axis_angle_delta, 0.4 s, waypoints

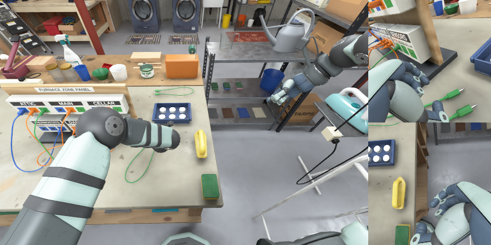R 462 -334 350, -19 80 -57, 59 -37 -72, 20, tips 14 17 91, 14 62 92, 5 37 62, -8 34 55. L 593 72 72, 50 -18 -85, -45 -89 -8, 19, tips 13 -17 91, 14 -62 91, 5 -36 62, -8 -34 55. Base. Head -8 49. Camera 132 -14 675, 65 -10 -75, -15 -99 0

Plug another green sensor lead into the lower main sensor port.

right position: 0.0 0.0 0.0; rotation: -0.95 0.22 0.21 0.1; gripper: 2.0; thumb: 0.0 0.0 0.0; index: 0.0 0.0 0.0; middle: 0.0 0.0 0.0; ring: 0.0 0.0 0.1
left position: 0.9 -3.3 -4.3; rotation: -0.70 0.25 -0.67 5.5; gripper: 1.9; thumb: 0.0 0.0 0.0; index: 0.0 0.0 0.0; middle: 0.0 0.0 0.0; ring: 0.0 0.0 0.0
base: 0.0 0.0 0.0
